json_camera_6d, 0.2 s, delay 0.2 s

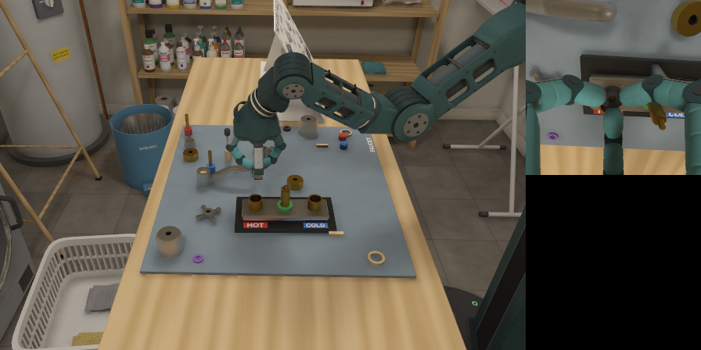R -12 -9 987, 0 80 60, 90 27 -35, 15, tips 0 -17 136, 13 8 136, -13 8 136. Base. Camera 680, 1 -80 -60
{"arm": {"position": [-0.012, -0.009, 0.987], "rotation": [0.442, -0.541, 0.716, 0.897, 0.270, -0.350], "gripper": 0.015, "thumb": [0.000, -0.017, 0.136], "index": [0.013, 0.008, 0.136], "middle": [-0.013, 0.008, 0.136]}, "base": [0.000, 0.000, 0.000]}

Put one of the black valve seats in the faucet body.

{"arm": {"position": [-0.014, 0.037, 0.966], "rotation": [0.344, -0.559, 0.754, 0.939, 0.215, -0.270], "gripper": 0.000, "thumb": [0.000, -0.014, 0.135], "index": [0.010, 0.005, 0.134], "middle": [-0.010, 0.005, 0.134]}, "base": [0.000, 0.000, 0.000]}
